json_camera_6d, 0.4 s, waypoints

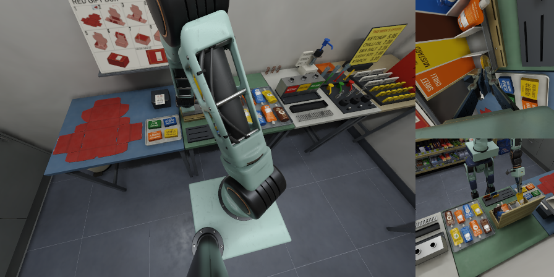R -117 -188 805, -12 -11 99, 17 98 13, 5. Base. Camera 757, 0 -50 -87
{"arm": {"position": [-0.117, -0.188, 0.805], "rotation": [0.979, -0.183, 0.095, 0.171, 0.977, 0.125], "gripper": 0.005}, "base": [0.000, 0.000, 0.000]}

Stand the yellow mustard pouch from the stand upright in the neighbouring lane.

{"arm": {"position": [-0.130, -0.241, 0.804], "rotation": [0.977, -0.186, 0.107, 0.212, 0.920, -0.330], "gripper": 0.008}, "base": [0.000, 0.000, 0.000]}
